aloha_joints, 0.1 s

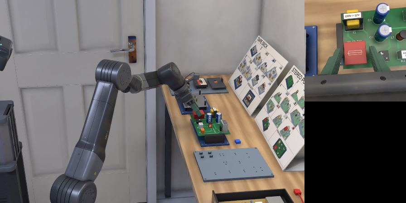R joints -56 46 58 -33 59 -111, 580 501 875, 57 1 -82, 0 -100 -1, 54. Torso joints 249. Base. Camera 201 -1219 1728, 9 90 -42, 99 -11 -1
[-0.981, 0.807, 1.004, -0.573, 1.026, -1.932, 0.49, 0.249, 0.000, 0.000, 0.000]

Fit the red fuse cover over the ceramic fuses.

[-0.982, 0.780, 0.952, -0.555, 1.097, -1.975, 0.49, 0.249, 0.000, 0.000, 0.000]
